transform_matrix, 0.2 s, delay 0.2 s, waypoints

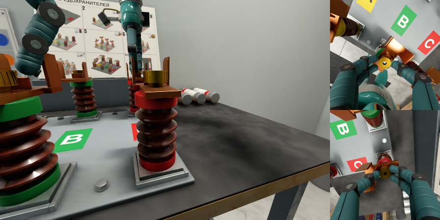R 571 -147 153, 1 -1 -100, 94 -34 1, 20, tips 0 -19 146, 12 17 147, -12 18 147. L 351 37 152, 0 0 -100, 36 -93 0, 29, tips 0 24 146, 12 -23 147, -12 -22 147. Base. Camera 180 -43 142, 85 -44 -29, -46 -89 0
right matrix: 0.338 0.941 0.008 0.571 0.941 -0.338 -0.007 -0.147 -0.004 0.010 -1.000 0.153; gripper: 0.020; thumb: 0.000 -0.019 0.146; index: 0.012 0.017 0.147; middle: -0.012 0.018 0.147
left matrix: 0.932 0.362 -0.005 0.351 0.362 -0.932 0.000 0.037 -0.004 -0.002 -1.000 0.152; gripper: 0.029; thumb: 0.000 0.024 0.146; index: 0.012 -0.023 0.147; middle: -0.012 -0.022 0.147
base: 0.000 0.000 0.000

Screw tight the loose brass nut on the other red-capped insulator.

right matrix: 0.837 0.547 0.008 0.571 0.547 -0.837 -0.004 -0.147 0.005 0.008 -1.000 0.152; gripper: 0.009; thumb: 0.000 -0.013 0.144; index: 0.012 0.013 0.146; middle: -0.012 0.013 0.146
left matrix: 0.931 0.366 -0.002 0.350 0.366 -0.931 0.001 0.037 -0.002 -0.002 -1.000 0.151; gripper: 0.030; index: 0.012 -0.022 0.147
base: 0.000 -0.001 0.000
